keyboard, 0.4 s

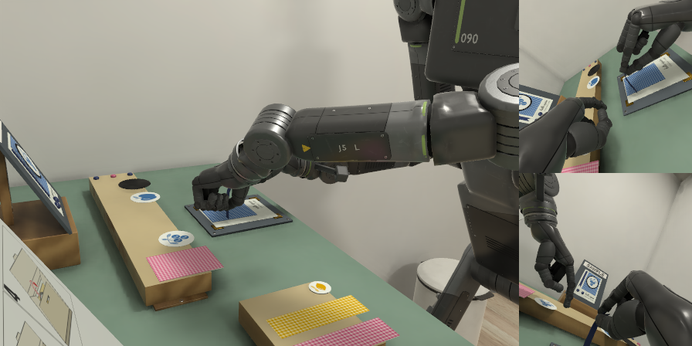R -35 306 860, -77 50 -41, -49 -86 -15, 0, tips 15 38 124, 17 50 125, 6 44 66, -10 41 59, -21 41 53. L -49 338 728, -8 99 9, 67 12 -73, 0, tips 33 -78 95, 29 -109 121, 5 -41 64, -10 -38 59, -22 -38 55. Base. Camera 402, 1 32 95, 100 -4 0

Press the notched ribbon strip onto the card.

R> f1
